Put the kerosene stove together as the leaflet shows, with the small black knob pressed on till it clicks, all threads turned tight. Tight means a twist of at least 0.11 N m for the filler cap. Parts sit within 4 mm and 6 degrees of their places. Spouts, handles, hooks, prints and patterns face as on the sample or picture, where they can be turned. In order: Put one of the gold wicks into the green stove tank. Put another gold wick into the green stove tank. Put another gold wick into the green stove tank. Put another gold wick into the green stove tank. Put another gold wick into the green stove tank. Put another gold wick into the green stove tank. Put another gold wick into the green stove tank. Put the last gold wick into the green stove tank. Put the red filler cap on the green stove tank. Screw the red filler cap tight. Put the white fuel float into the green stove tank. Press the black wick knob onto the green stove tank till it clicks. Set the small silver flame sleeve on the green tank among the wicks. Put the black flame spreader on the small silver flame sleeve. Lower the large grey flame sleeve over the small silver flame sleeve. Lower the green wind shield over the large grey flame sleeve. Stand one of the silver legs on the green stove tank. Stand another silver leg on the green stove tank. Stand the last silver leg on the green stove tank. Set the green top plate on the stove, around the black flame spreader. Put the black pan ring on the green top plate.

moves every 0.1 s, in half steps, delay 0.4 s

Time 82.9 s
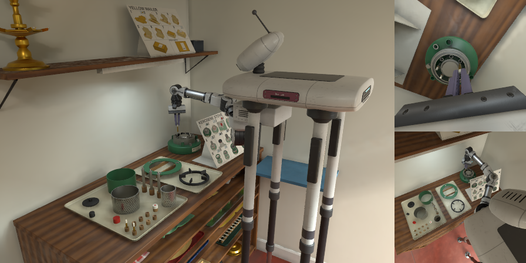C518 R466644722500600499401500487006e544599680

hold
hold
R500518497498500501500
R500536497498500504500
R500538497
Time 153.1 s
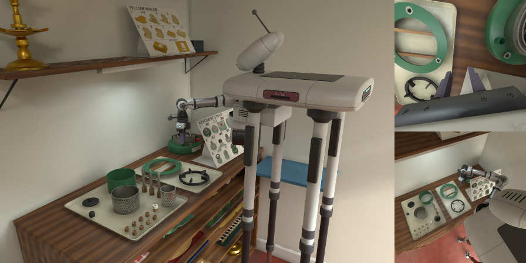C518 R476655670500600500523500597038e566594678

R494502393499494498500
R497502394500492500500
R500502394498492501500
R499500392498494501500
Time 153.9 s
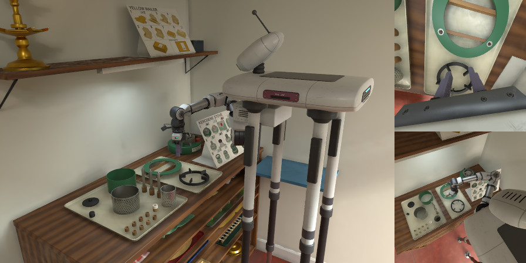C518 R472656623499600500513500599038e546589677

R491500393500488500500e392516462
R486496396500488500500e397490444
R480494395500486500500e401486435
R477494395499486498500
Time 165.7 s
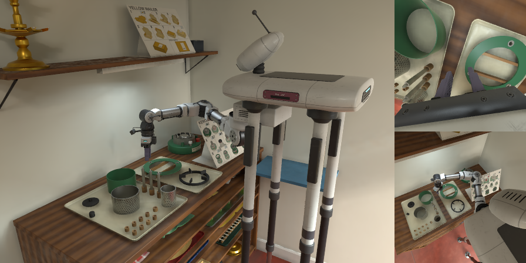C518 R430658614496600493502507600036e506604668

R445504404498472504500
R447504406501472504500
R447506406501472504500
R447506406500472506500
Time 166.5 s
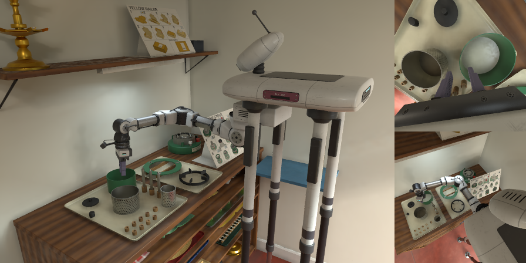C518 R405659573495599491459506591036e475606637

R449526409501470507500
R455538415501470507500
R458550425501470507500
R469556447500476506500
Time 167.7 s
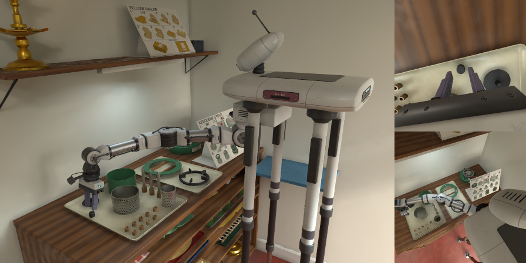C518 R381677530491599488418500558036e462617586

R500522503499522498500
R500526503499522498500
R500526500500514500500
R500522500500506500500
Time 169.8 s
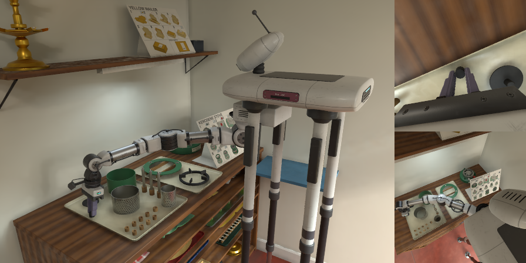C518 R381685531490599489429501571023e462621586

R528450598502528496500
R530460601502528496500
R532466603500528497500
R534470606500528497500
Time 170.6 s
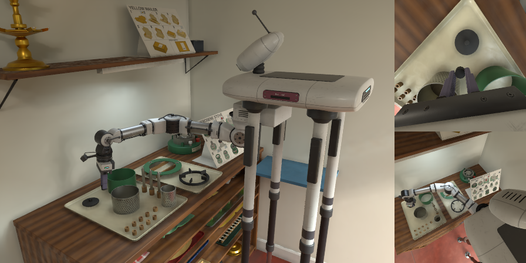C518 R390665559490599494456501590022e466608617

R540484603500526497500
R540488603500526497500
R541488605500528497500
R543488603502528499500
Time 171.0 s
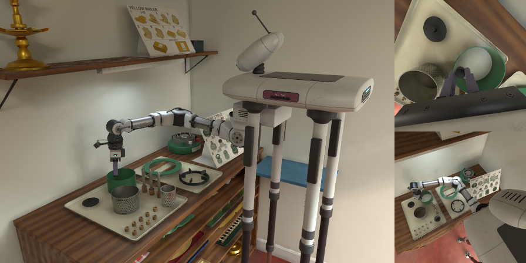C518 R398659582492600496476502597022e475606637

R544490602502528499500
R544494602500528497500
R546494604500528497500
R547494602500528500500
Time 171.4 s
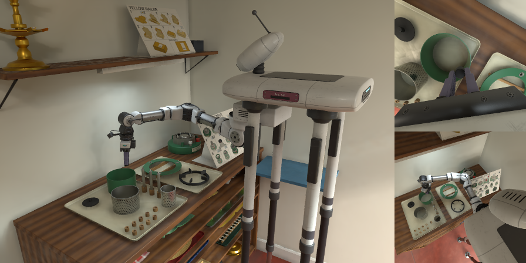C518 R407656604492600498496502600022e487603653

R549496601500528500500
R549496601502528499500e567502537
R546498601502528499500
R547498602502528499500
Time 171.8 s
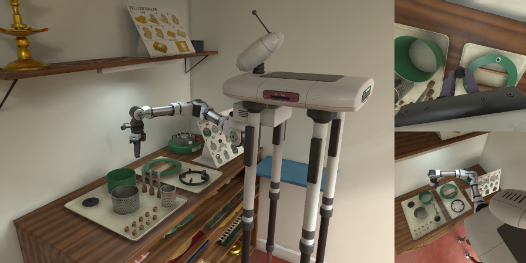C518 R417654627493600500517501598022e502601665

R549498601502528499500
R549498601501528502500
R549498601501528502500
R550498602502528499500
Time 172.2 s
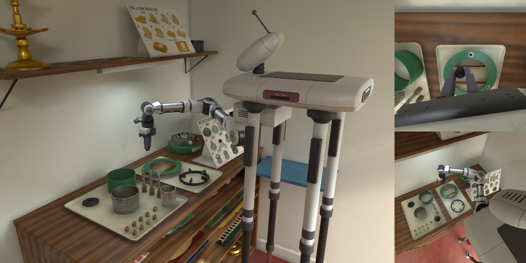C518 R428653648493600502538501593022e517601673

R549498601502526499500
R549498601501526502500
R549498601501528502500
R547496602503528500500
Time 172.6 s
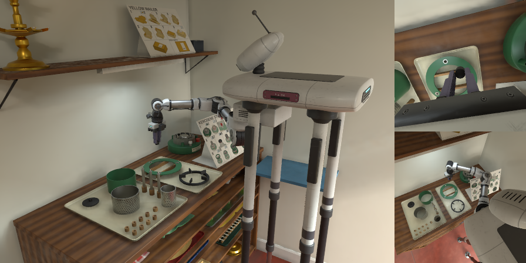C518 R439653670493600504557500582022e532601678

R547496602503526500500
R547496602501526502500
R546496601501526502500
R546496604503526500500
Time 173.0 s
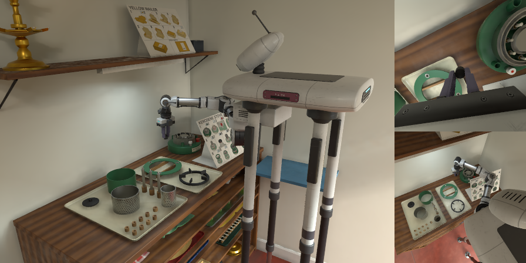C518 R450653692494600505572500569022e542601680

R544498602504526502500
R544502602504526502500
R546504604504526502500
R542512599504526502500
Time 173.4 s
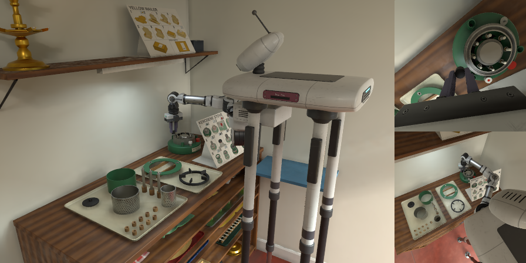C518 R461652714495600507585500553022e548601680

R538526592504528502500
R528536568506522500500
R515540538506514500500
R505532514504508502500
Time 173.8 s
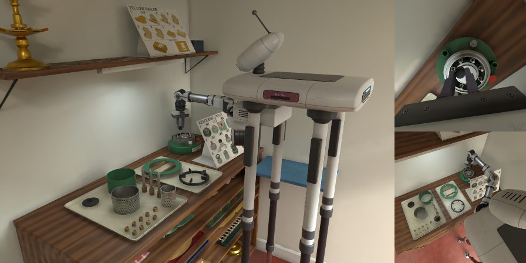C518 R471652737496599510593500536022e547602680

R501516504
hold
hold
R499500498
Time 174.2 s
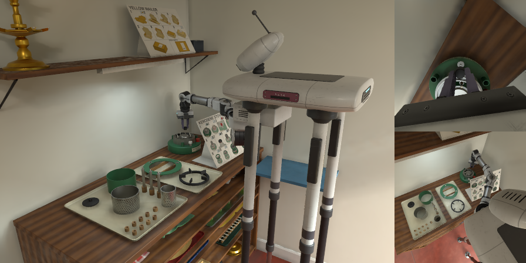C518 R478659751497599513598500520022e543606680

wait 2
Re497488500
Re499472496
Re495462494
Re491460492
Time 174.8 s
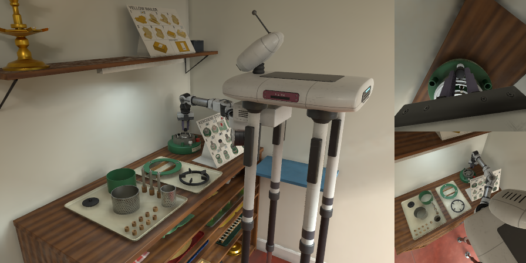C518 R478661752497599514598501518022e544607681

Re489462491
R500498500e489464491
Re486466491
hold
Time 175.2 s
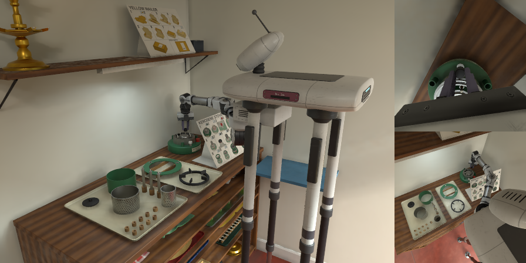C518 R478661752497599514598501519022e543602680

hold
hold
R499514498497500500500
R496528498496498498500
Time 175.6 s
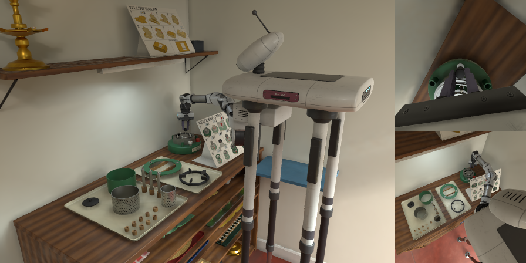C518 R478661752497599514598501519022e541594678

R497530500496498498500
R500524500
R500518500
R500516500
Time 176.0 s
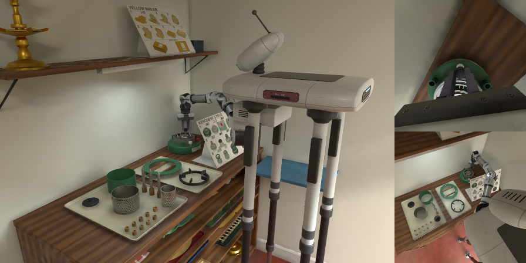C518 R478662752497599513598501518022e540594678

R500518500
R500522500
R500522500
R500528500
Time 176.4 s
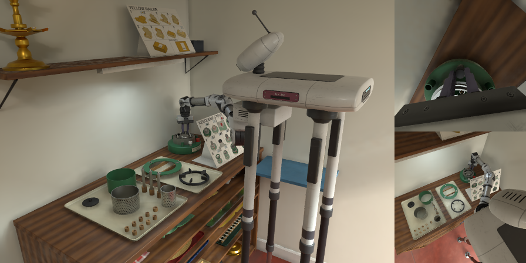C518 R477668751497599511598501519022e539598679

hold
hold
R499526498
hold
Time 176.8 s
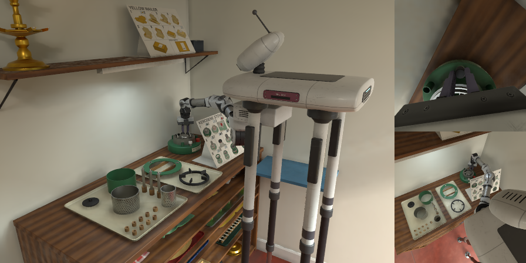C518 R477670752497599512598501519022e539599679

hold
R499514498
R499504498
R499500498
R499498498
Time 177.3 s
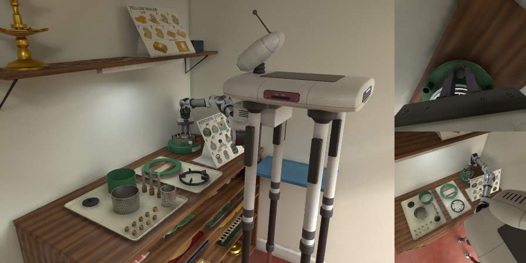C518 R477670752497599513598501519022e539599679

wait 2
R499498498500500500540
R499498498500500500540e496492498
R499498498500500500540
R499498498500500500540
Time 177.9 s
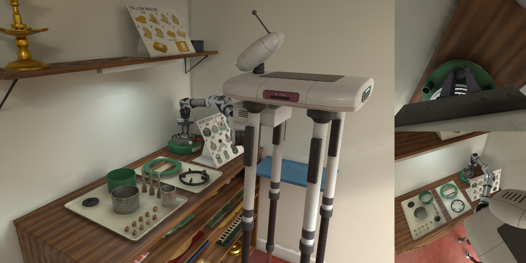C518 R477670752497599512598500519022e539599679

R501500502500500500540
R501500502500500500537
hold
hold
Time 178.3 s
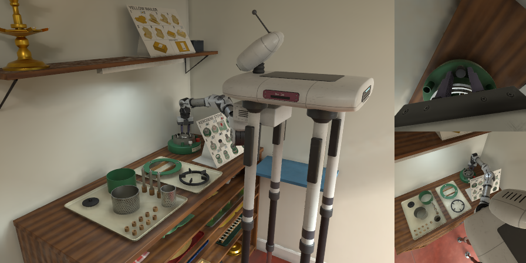C518 R477670751497599512598500519042e538598678

hold
hold
R500486500500502500500
R500464500500504500500
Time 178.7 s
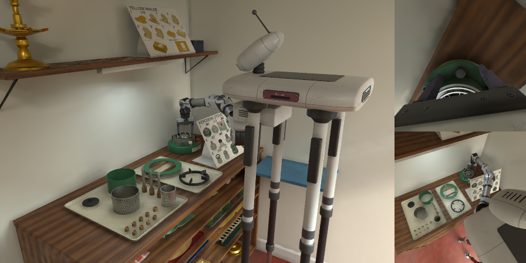C518 R477670751497599512598500519086e538598678

R498446486498504501500
R495438461497504500500
R493446434497500500500
R492464409496492498500e553456491
R490480394497486497500e560482498
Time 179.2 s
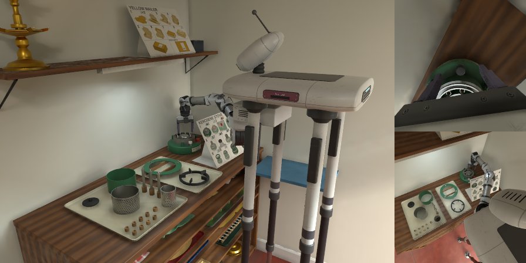C518 R477664751497599511598501517086e538596678

R489490390497482497500e559504504
R487496389497478497500e551516506
R490500389497478497500e541514504
R490502389497478497500e531518505
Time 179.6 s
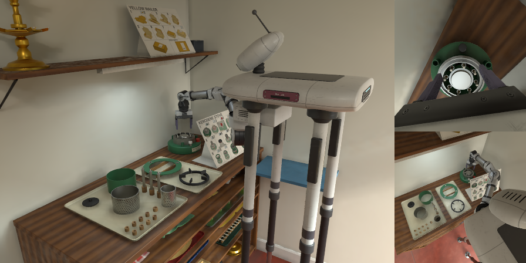C518 R475654735498600510598500520086e546586676

R490502389497478497500e523510501
R492502388497478500500e514498498
R492502388497478500500
R492502388497478497500e500508503
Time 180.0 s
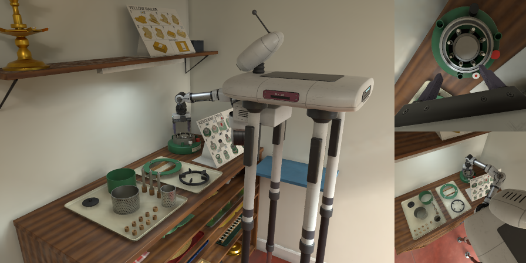C518 R473653711499600509594498535086e557587676

R492502388497478497500e494522508
R493502389497480497500e490514506
R496498389496480498500
R497498388496480498500
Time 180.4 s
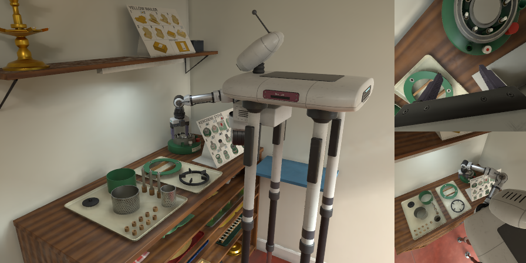C518 R471653687498600508586498550086e561586676

R496498389499480498500
R496500389499482498500
R496500389497482497500e453494498
R497498388497482497500e440524505
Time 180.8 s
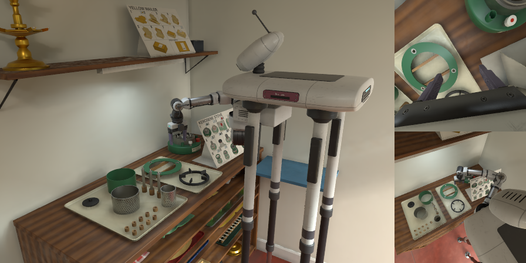C518 R469653663499600506577497563086e558589677

R496498389497482500500e435524501
R496498389497482500500e430506493
R496498389499482498500
R496498389499482498500
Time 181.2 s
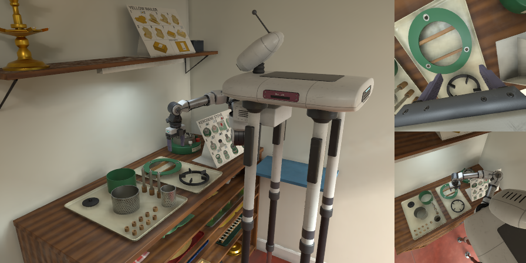C518 R468653639499600506568496574086e549586676

R497500388497482500500
R497500388497482500500
R496500389497482500500e401514460
R495500388497482497500e394534458
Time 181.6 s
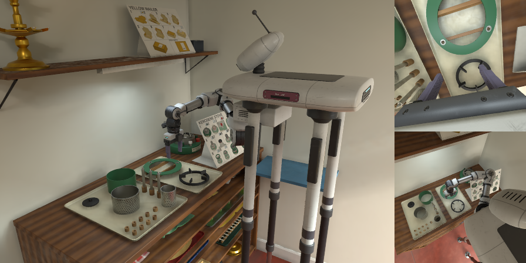C518 R467652615499600505557496582086e534588675

R495504388496482498500e399520442
R496506389497482500500e408504432
R494510391497480500500
R496518395497480500500
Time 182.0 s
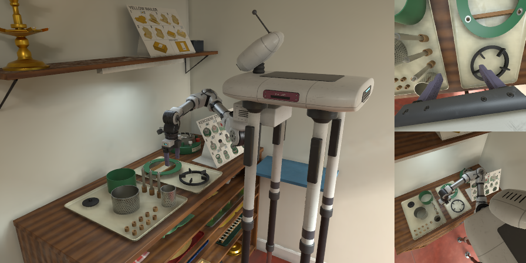C518 R466652590499600503545497589086e514587667

R495530403497482500500
R496538426497486500500
R498542459497490500500
R501532486
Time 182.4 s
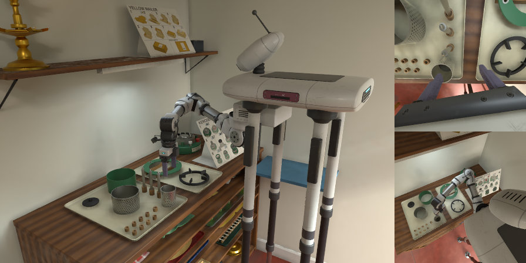C518 R464654566500600502532498595086e492589653

R500514497
hold
hold
hold
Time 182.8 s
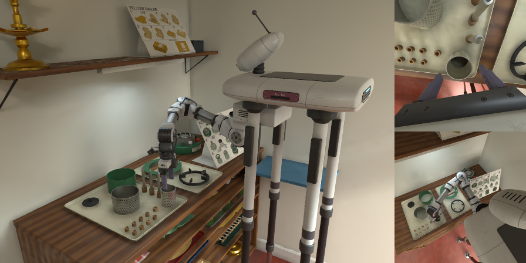C518 R464662553500600500523500597086e480593640

R498514501
R499526498
R499532498
R500530500
R500528500
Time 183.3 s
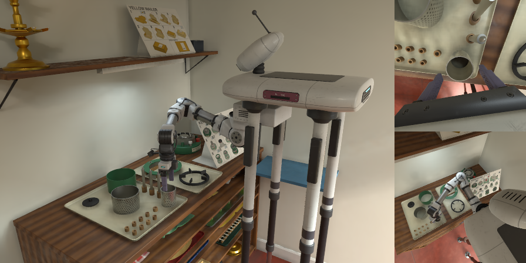C518 R464663553500600500523500597086e480593640

R500522500
R500512500
R500504500
hold
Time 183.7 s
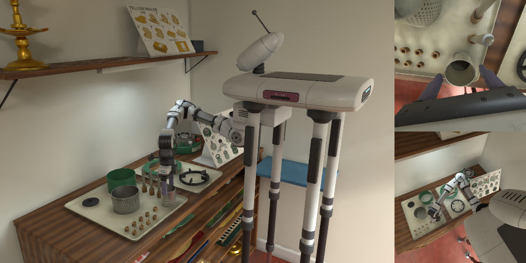C518 R463669553500600500523500597086e479596640

hold
R500500500500500500460
R500500500500500500460
R500500500500500500460
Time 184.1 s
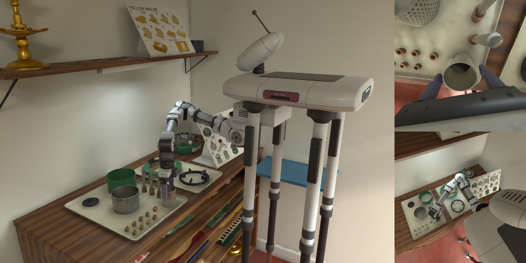C518 R463672553500600500523500597086e478598639

hold
R500500500500500500460
R500500500500500500460
R500500500500500500490
R500500500500500500490
R501488504500500500490
R504464510500504500500
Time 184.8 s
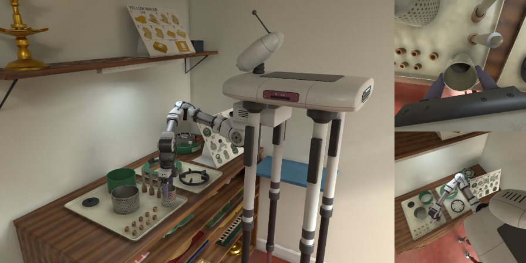C518 R463672553500600500523500597069e478598639

R506448532500508500500
R512444562500512500500e550478557
R514450586499516498500
R516460600499516498500
R516470606500516500500
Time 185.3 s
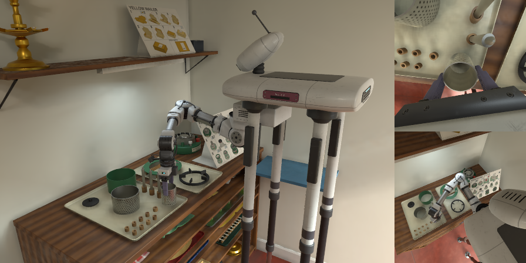C518 R464669554500600500524500597069e480596641

R516476606502516499500
R513478606502516499500
R511480607502516499500e602508559
R510482608500516500500e603514551
